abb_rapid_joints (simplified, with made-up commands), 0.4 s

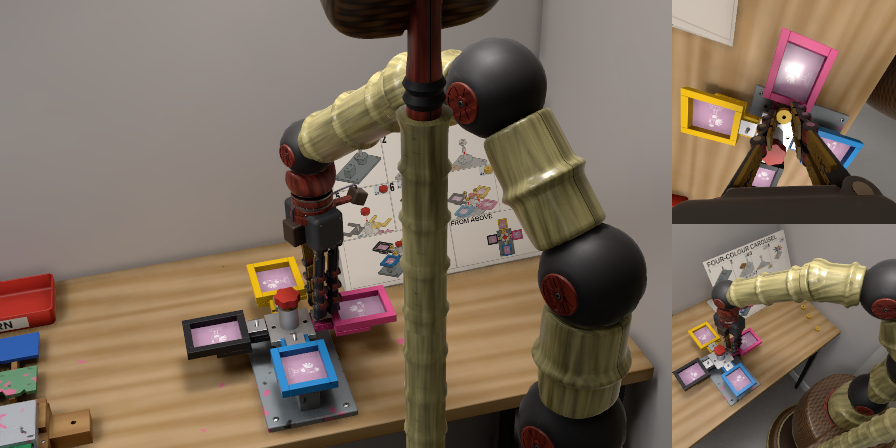R joints -33 -1 32 96 0 54 -85, 457 273 107, 0 0 -100, -88 -47 0, 23. Torso joints 121. Camera -799 341 1059, 84 -7 -54, -11 -99 -5
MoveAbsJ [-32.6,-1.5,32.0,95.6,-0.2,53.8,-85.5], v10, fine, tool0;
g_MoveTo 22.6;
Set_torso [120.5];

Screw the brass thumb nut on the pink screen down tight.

MoveAbsJ [-32.6,-1.2,31.8,95.4,-0.2,54.1,-63.2], v10, fine, tool0;
g_MoveTo 16.8;
